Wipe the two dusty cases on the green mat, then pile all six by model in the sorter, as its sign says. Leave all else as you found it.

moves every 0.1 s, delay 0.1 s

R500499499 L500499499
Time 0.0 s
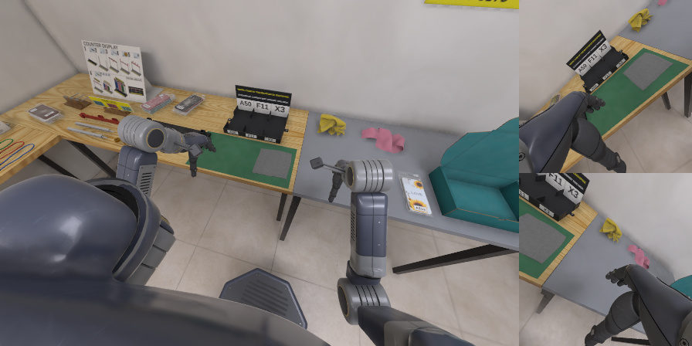C554 R563627329500600500538500593096t515488623i521606624m504606625r487607622l472604602e561630250 L452618347500600500462500407096t515512623i521394624m504394625r487393622l472396602e414620277 E522554

E510498
R501500499 E535492
E568485
E596479
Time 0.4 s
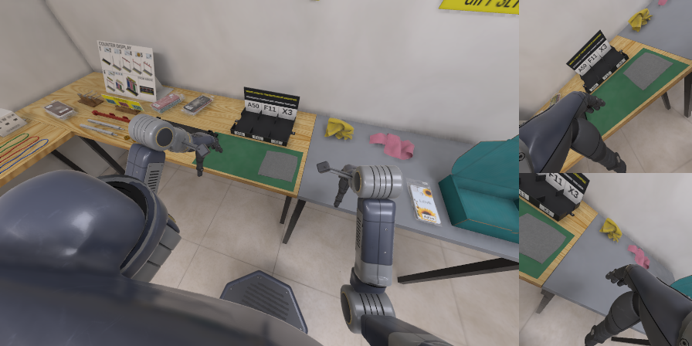C553 R570627324500600500545500589096t515488623i521606624m504606625r487607622l472604602e562630245 L461618350500600500455500411096t515512623i521394624m504394625r487393622l472396602e417621283 E527553

E609476
E603477
E577483
hold
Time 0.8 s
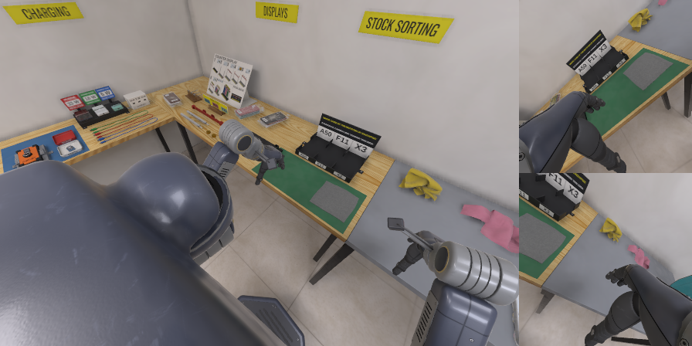C548 R600629289500600500576500565096t515488623i521606624m504606625r487607622l472604602e562632220 L510619355500600500424500435096t515512623i521394624m504394625r487393622l472396602e443622310 E549548

L500499498
hold
hold
hold
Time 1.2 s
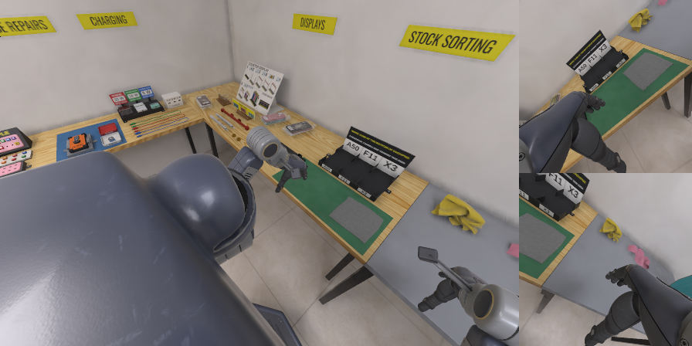C546 R608629273500600500585500553096t515488623i521606624m504606625r487607622l472604602e560632210 L529620352500600500415500447096t515512623i521394624m504394625r487393622l472396602e456623317 E558546

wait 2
B500501500
B502504501
B504508503
B507513504
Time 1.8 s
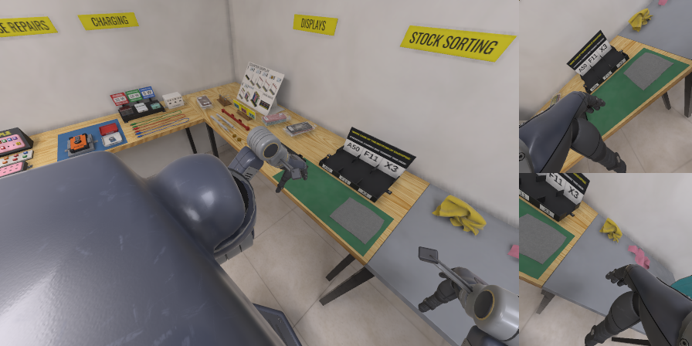C546 R608629273500600500585500553096t515488623i521606624m504606625r487607622l472604602e560633210 L529620352500600500415500447096t515512623i521394624m504394625r487393622l472396602e456623318 E558546

R499500501 B509519506
B512523507
B514527508
B516532510
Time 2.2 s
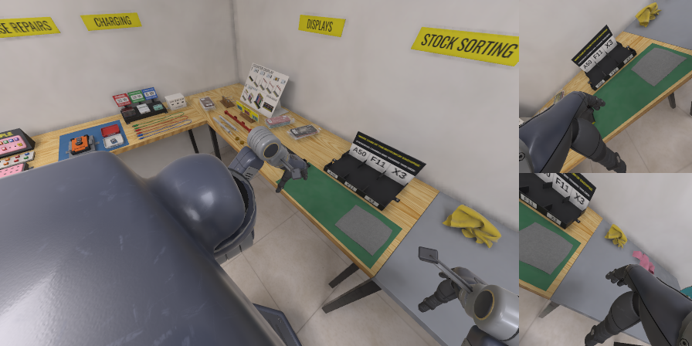C546 R608629273500600500585500553096t515488623i521606624m504606625r487607622l472604602e560632209 L529620352500600500415500447096t515512623i521394624m504394625r487393622l472396602e456623316 E558546

B518536511
B520540512
B521543513
B523547515
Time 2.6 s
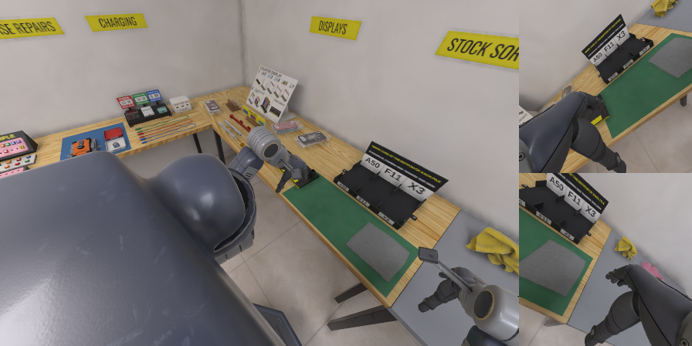C546 R608629273500600500585500553096t515488623i521606624m504606625r487607622l472604602e560633207 L529620352500600500415500447096t515512623i521394624m504394625r487393622l472396602e457623316 E558546

B524550516
B526554517
B527556517
B529559518
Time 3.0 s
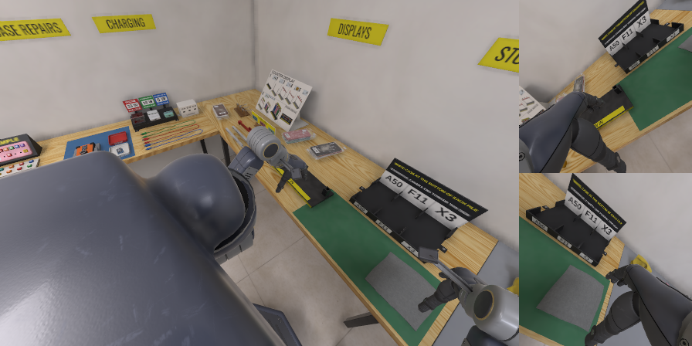C546 R608629273500600500585500553096t515488623i521606624m504606625r487607622l472604602e560633207 L529620352500600500415500447096t515512623i521394624m504394625r487393622l472396602e457623315 E558546

B530561519
B531563519
B531564520
B532565520
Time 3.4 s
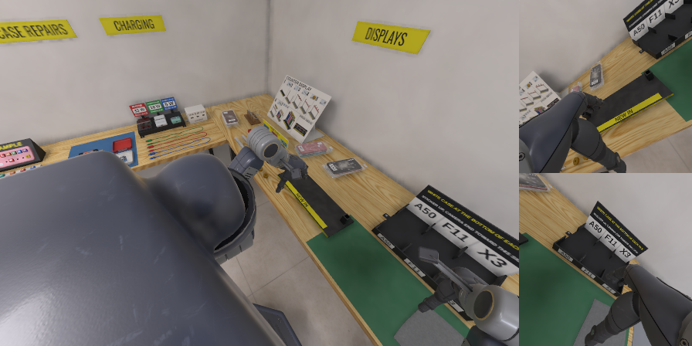C546 R607629273500600500585500553096t515488623i521606624m504606625r487607622l472604602e560632206 L528620352500600500415500447096t515512623i521394624m504394625r487393622l472396602e457623314 E558546

B532566520
B532566520
B532566521
B532566521
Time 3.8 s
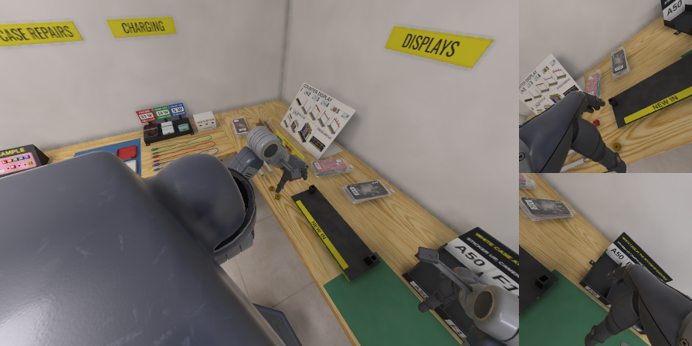C546 R607629273500600500585500553096t515488623i521606624m504606625r487607622l472604602e560632205 L528620352500600500415500447096t515512623i521394624m504394625r487393622l472396602e457623314 E558546

B532566520
B532565520
B531564520
B530562519
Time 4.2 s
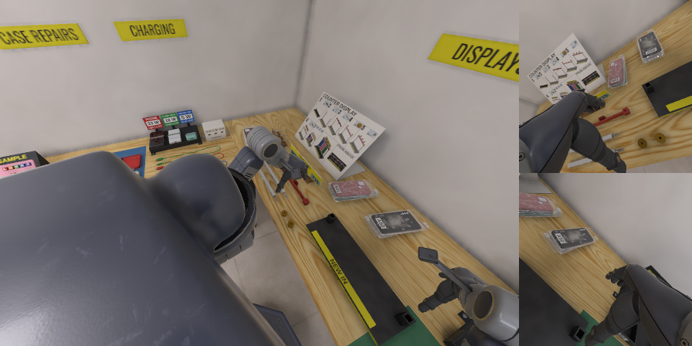C546 R607629273500600500585500553096t515488623i521606624m504606625r487607622l472604602e560632205 L528620352500600500415500447096t515512623i521394624m504394625r487393622l472396602e457623314 E558546

B529560518
B528557518
B527555517
B526552516
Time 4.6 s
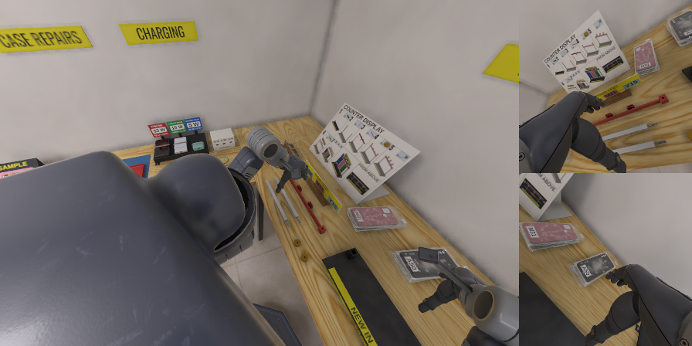C546 R607629273500600500585500553096t515488623i521606624m504606625r487607622l472604602e560632206 L528620352500600500415500447096t515512623i521394624m504394625r487393622l472396602e457623314 E558546

B524549515
B522546514
B520542513
B519538512
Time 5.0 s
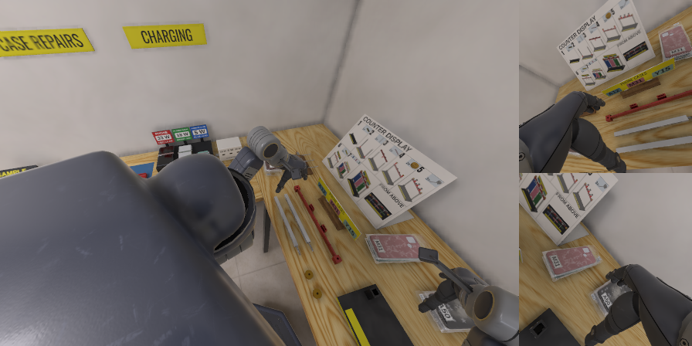C546 R607629273500600500585500553096t515488623i521606624m504606625r487607622l472604602e560632206 L528620352500600500415500447096t515512623i521394624m504394625r487393622l472396602e456623314 E558546

B517534511
B515530509
B513525508
B510520507
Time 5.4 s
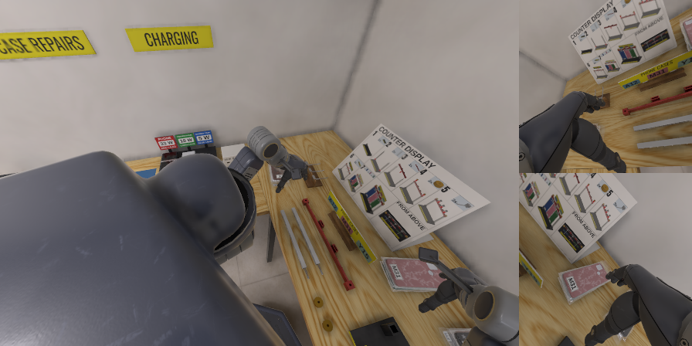C546 R608629272500600499585500553096t515488623i521606624m504606625r487607622l472604602e560632207 L529620352500600500415500447096t515512623i521394624m504394625r487393622l472396602e456623315 E558546

B508516505
B506512503
B504507502
hold
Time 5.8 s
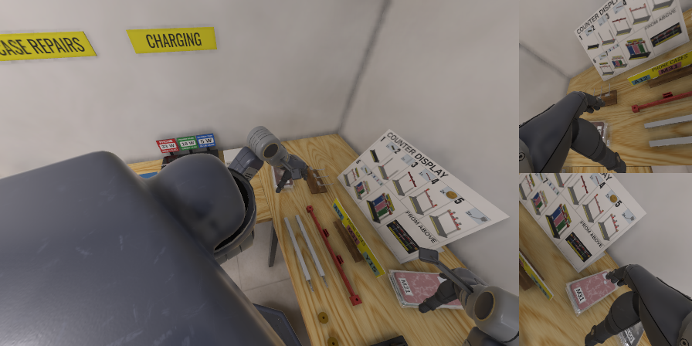C546 R608629272500600500585500553096t515488623i521606624m504606625r487607622l472604602e560633209 L529620352500600500415500447096t515512623i521394624m504394625r487393622l472396602e456623317 E558546

hold
hold
hold
hold
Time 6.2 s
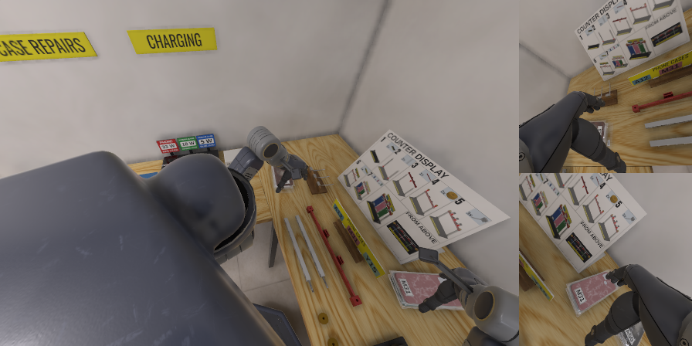C546 R608629273500600500585500553096t515488623i521606624m504606625r487607622l472604602e560633210 L529620352500600500415500447096t515512623i521394624m504394625r487393622l472396602e456623318 E558546

hold
E490501
E465504
E432508
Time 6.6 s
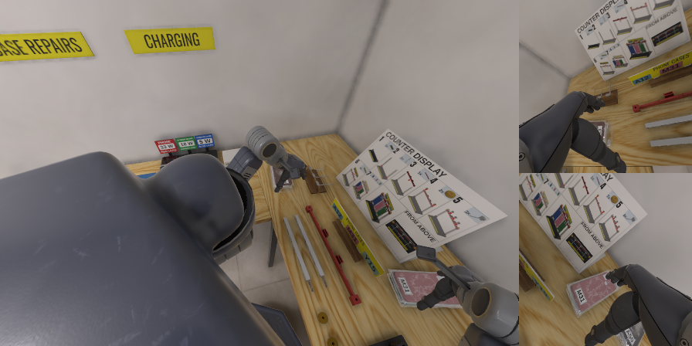C546 R607629275500600500584500555096t515488623i521606624m504606625r487607622l472604602e560632211 L526620353500600500416500445096t515512623i521394624m504394625r487393622l472396602e454623316 E557546

E399512
E374515
E362517
E364517
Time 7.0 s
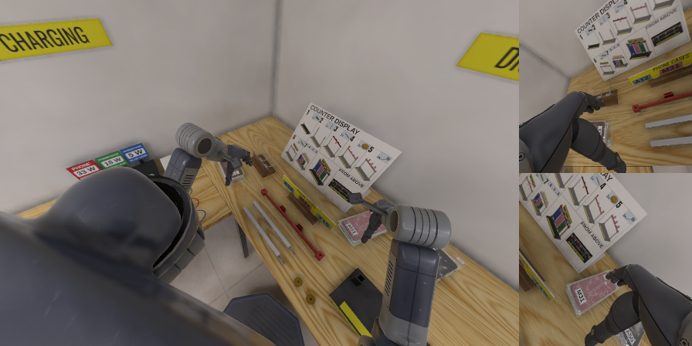C549 R584628310500600500559500581096t515488623i521606624m504606625r487607622l472604602e563632234 L482619354500600500441500419096t515512623i521394624m504394625r487393622l472396602e427622295 E536549

E380515
E408511
E444506
hold
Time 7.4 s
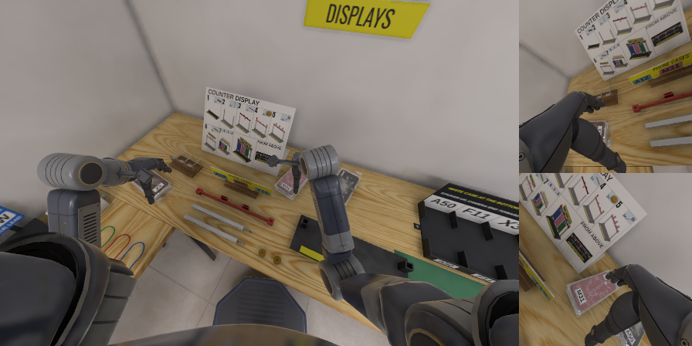C553 R528627344500600500506500600096t515488623i521606624m504606625r487607622l472604602e552630268 L418618325500600500494500400096t515512623i521394624m504394625r487393622l472396602e404621246 E503553

hold
hold
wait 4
Ri499500500m500493500r500499500
Ri497500500m500467494r500480501l501492504
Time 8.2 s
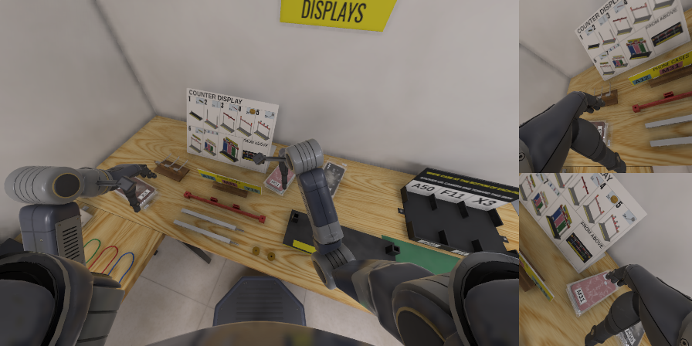C553 R521627345500600500500500600096t515488623i521606624m504606625r487607622l472604602e549630272 L412618320500600500500500400096t515512623i521394624m504394625r487393622l472396602e403621240 E500553

Ri495500500m501445473r501448487l503463506
Rm502451457r502439457l507440486
Ri497500500m501475462r502461448l506449460
Rm501493480r502488463l506477456
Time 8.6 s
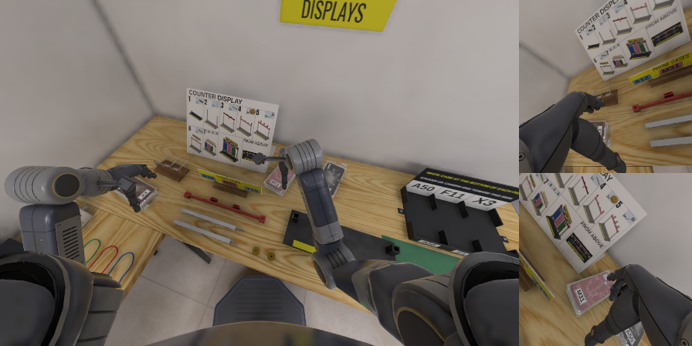C553 R521627345500600500500500600074t515488623i517604624m505551598r489552604l473562606e549630271 L412618320500600500500500400096t515512623i521394624m504394625r487393622l472396602e403621240 E500553

Rm501498493r501499489l501497473
Rm500499495r500500498l500500490
R502500499m500500496r500500498l500500496 L500500500
R509501501500497500500 L494503503500502500500
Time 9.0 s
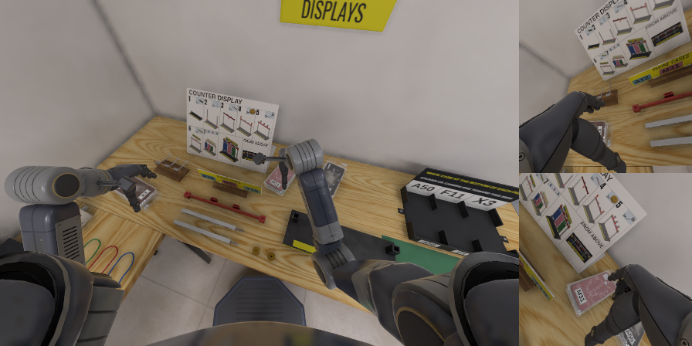C553 R521627345500600500500500600071t515488623i515605624m506543577r490540570l479539561e549630272 L412618320500600500500500400096t515512623i521394624m504394625r487393622l472396602e403621240 E500553

R518503504500492500500r500500498 L485507508500505500500
R529506508500486500500 L473513515500509500500
R540509511500482500500r500500499 L463518521500511500500
R548511513500479501500 L456521525501513500500
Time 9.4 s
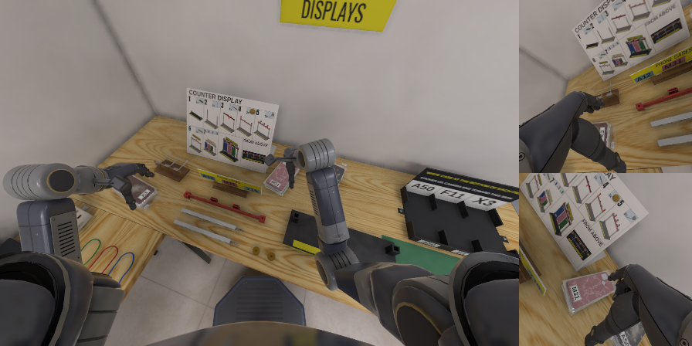C553 R526628347501600500491500600072t515488623i515605624m506544574r490540567l479539560e552631270 L408620323500600500495500400096t515512623i521394624m504394625r487393622l472396602e402620241 E500553

R551511514501476501500 L453522526501514501500
R553511514501475500500 L453523526501515501500e479480516
R553512514500476500500 L453523526501514501500
R553512514500476500500 L454522525501513500500
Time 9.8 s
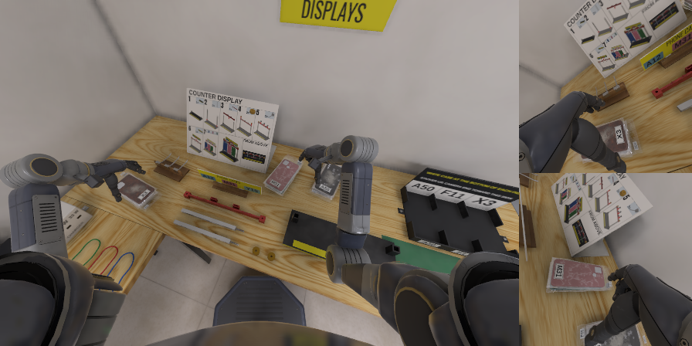C553 R550634354500600500456500590072t515488623i515605624m506544574r490540566l479539560e559630272 L386631336500600499472499404096t515512623i521394624m504394625r487393622l472396602e394613246 E500553

R552511514501476500500 L459519523501513500500
R549510513501477500500 L469514518501510501500
R544509511501479500500 L480509511501506501500
R534507508501484500500 L490504504500503501500
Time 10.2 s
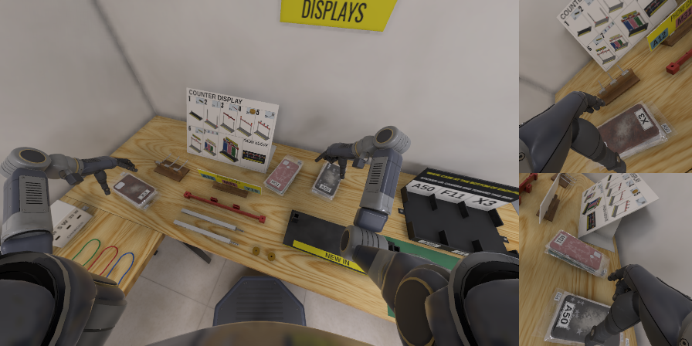C553 R572639360499600500427500569072t515488623i515605624m506544574r490540566l479539560e570623282 L368640346501600500455500411096t515512623i521394624m504394625r487393622l472396602e388603258 E500553

R522505505500490499500
R511502502500495499500
L501499499
hold
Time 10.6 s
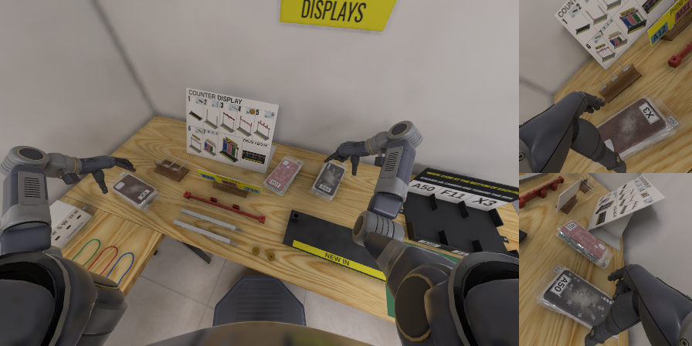C553 R582641363500600500416500555072t515488623i515605624m506544574r490540566l479539560e576617288 L365641347500600500453500412096t515512623i521394624m504394625r487393622l472396602e387602260 E500553

hold
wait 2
R501500498 L501499498
hold
hold
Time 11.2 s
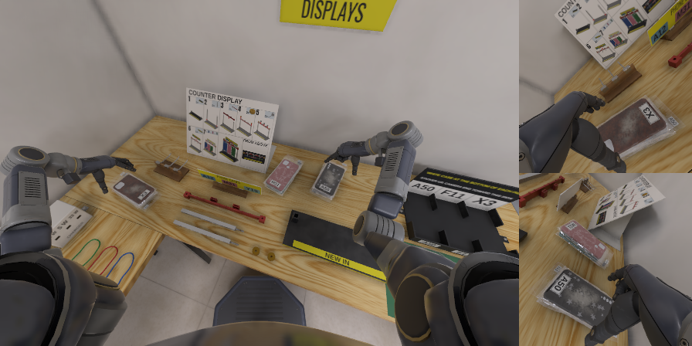C553 R582641363500600500417500555072t515488623i515605624m506544574r490540566l479539560e576617288 L365641347500600500453500412096t515512623i521394624m504394625r487393622l472396602e387602260 E500553

L501499499
hold
R500500499
R497505498
R494512498
R492522497
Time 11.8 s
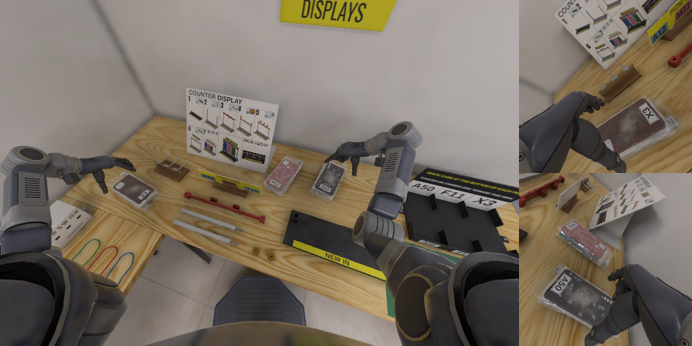C553 R582642363500600500417500555072t515488623i515605624m506544574r490540566l479539560e576617287 L365641347500600500453500412096t515512623i521394624m504394625r487393622l472396602e387602260 E500553

R492528497
R494527498
R497521499
R499515499
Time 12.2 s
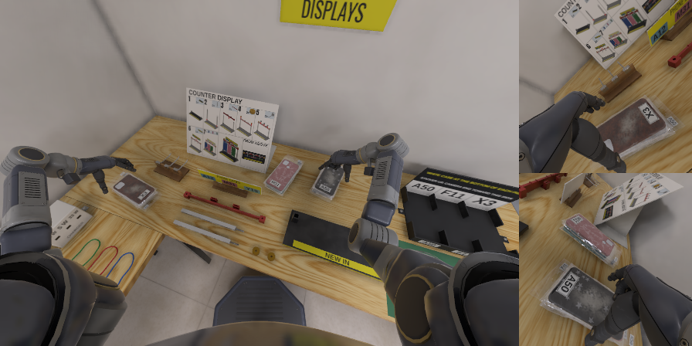C553 R579653362500600500417500555072t515488623i515605624m506544574r490540566l479539560e573621284 L365641347500600500453500412096t515512623i521394624m504394625r487393622l472396602e387602260 E500553

R500510499
R500505499
hold
hold
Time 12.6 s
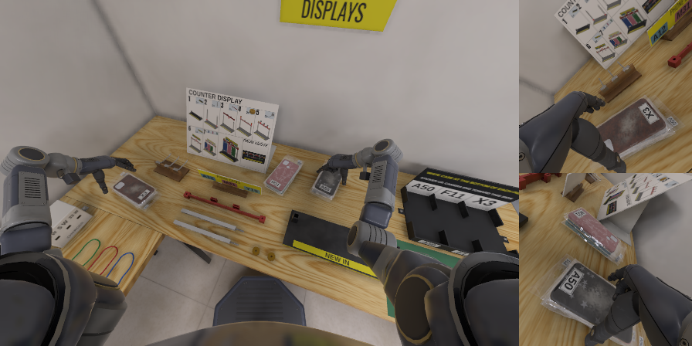C553 R578658362500600500417500555072t515488623i515605624m506544574r490540566l479539560e573622283 L365641347500600500453500412096t515512623i521394624m504394625r487393622l472396602e387602260 E500553

Rt500504501i500492501
Rt500505501i500491501
Rt500505501i500492501
Rt500507500i500493500
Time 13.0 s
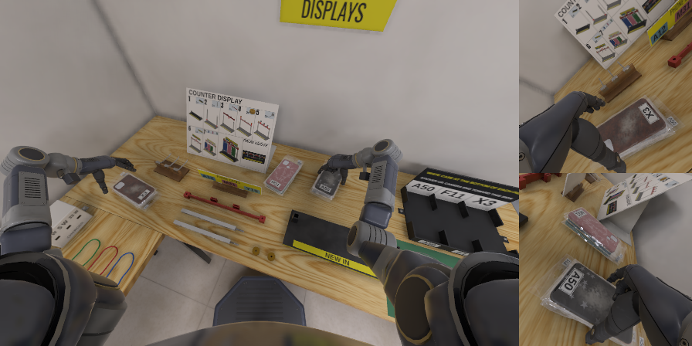C553 R578658362500600500417500555063t515492624i515597625m506544574r490540566l479539560e573622283 L365641347500600500453500412096t515512623i521394624m504394625r487393622l472396602e387602260 E500553

Ri500493500
Rt500504501i500496501
Rt500509503i500492502m500500497r500500497l500501498
Rt500510503i500490502l501500497
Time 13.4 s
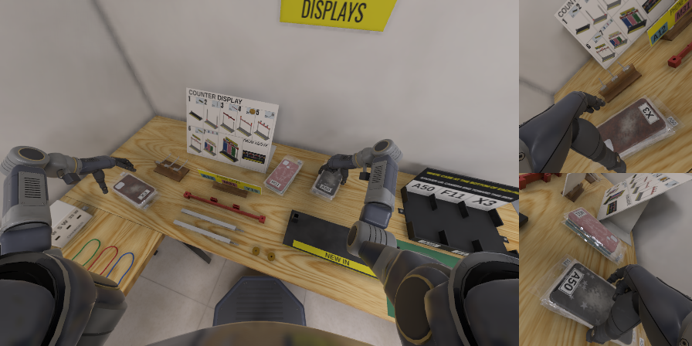C553 R578658362500600500417500555060t515494624i515595625m506544574r490540566l479539560e573622283 L365641347500600500453500412096t515512623i521394624m504394625r487393622l472396602e387602260 E500553

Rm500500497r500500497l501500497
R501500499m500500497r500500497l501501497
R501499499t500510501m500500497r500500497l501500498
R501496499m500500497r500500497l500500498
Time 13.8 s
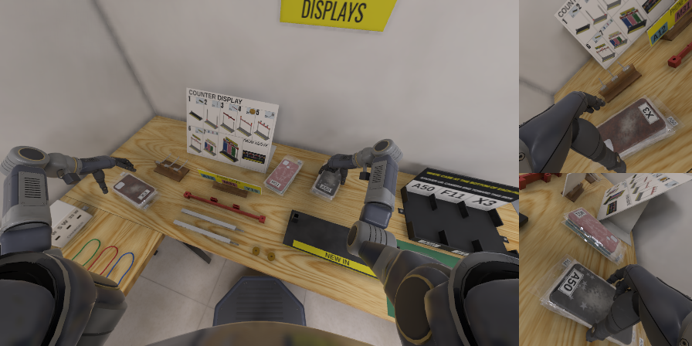C553 R578658362500600500417500555060t515494625i515594626m506544570r490540562l479540555e573622283 L365641347500600500453500412096t515512623i521394624m504394625r487393622l472396602e387602260 E500553

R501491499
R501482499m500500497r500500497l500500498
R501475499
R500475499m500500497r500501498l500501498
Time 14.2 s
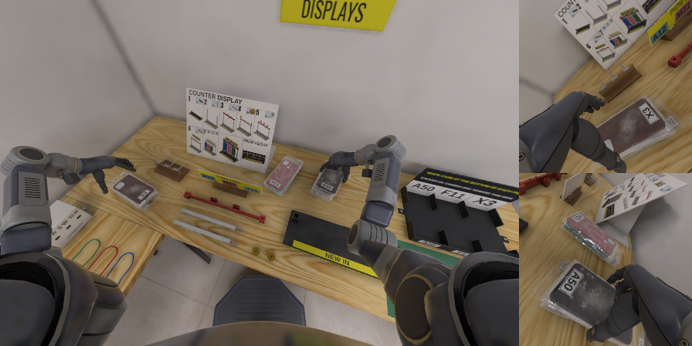C553 R578652362500600500417500555056t515497625i515592626m506544566r491539559l479540553e573621283 L365641347500600500453500412096t515512623i521394624m504394625r487393622l472396602e387602260 E500553

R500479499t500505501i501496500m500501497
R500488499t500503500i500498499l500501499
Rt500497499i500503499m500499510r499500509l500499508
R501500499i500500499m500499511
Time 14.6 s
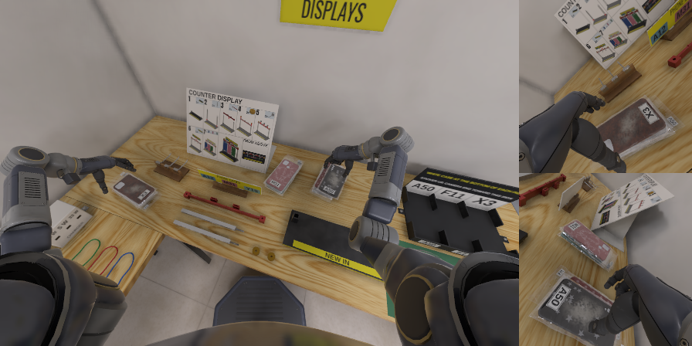C553 R578645362500600500417500555044t515505626i515584626m506544563r491540558l479541552e574619285 L365641347500600500453500412096t515512623i521394624m504394625r487393622l472396602e387602260 E500553

Rt500498499i500498500
R501499499t500499499i500507500
R501498499t500491499i500517499
R502497499t500486499i500517499
